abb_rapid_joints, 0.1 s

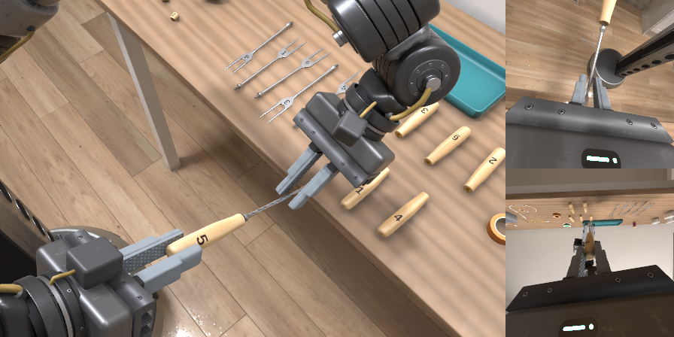R joints 109 -14 -107 74 -7 19 -83, 462 336 225, -12 87 -47, -96 -22 -16, 19. L joints -33 122 5 85 -40 72 -142, 441 495 146, -7 -69 -72, -99 -6 16, 14. Torso joints 655. Camera 673 309 664, -47 27 -84, 56 82 -5
T_ROB_R: MoveAbsJ [108.9,-14.1,-107.1,73.8,-7.2,18.8,-82.8], vmax, fine, tool0;
T_ROB_R: g_MoveTo 18.5;
T_ROB_L: MoveAbsJ [-32.6,122.5,4.8,85.2,-40.4,72.4,-142.3], vmax, fine, tool0;
T_ROB_L: g_MoveTo 14.4;
Set_torso [654.6];

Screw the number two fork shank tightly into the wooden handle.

T_ROB_R: MoveAbsJ [112.8,-15.4,-114.4,74.1,1.9,18.8,-107.2], vmax, fine, tool0;
T_ROB_R: g_MoveTo 0.0;
T_ROB_L: MoveAbsJ [-42.2,130.8,2.4,78.1,-38.1,84.5,-144.6], vmax, fine, tool0;
T_ROB_L: g_MoveTo 0.4;
